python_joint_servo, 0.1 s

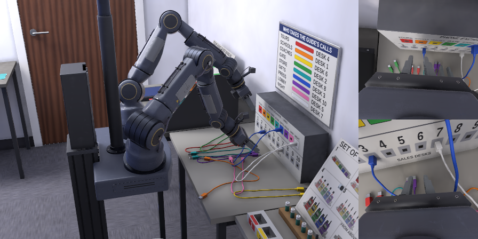R joints -41 69 -16 98 -112 34 147, 565 11 50, 72 -11 -68, -14 -99 0, 28. L joints -14 36 -6 97 -46 26 43, 594 151 190, 50 -1 -87, -1 -100 0, 28. Torso joints 531. Base. Camera -91 -1559 938, 18 90 -40, 98 -21 -3
right.servo_j([-0.723, 1.207, -0.281, 1.714, -1.957, 0.587, 2.561])
right.gripper.move(0.028)
left.servo_j([-0.253, 0.631, -0.107, 1.695, -0.808, 0.455, 0.747])
left.gripper.move(0.028)
torso.move(0.531)
base.move(0.000, 0.000, 0.000)

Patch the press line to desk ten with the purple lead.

right.servo_j([-0.721, 1.191, -0.279, 1.703, -1.864, 0.539, 2.462])
right.gripper.move(0.025)
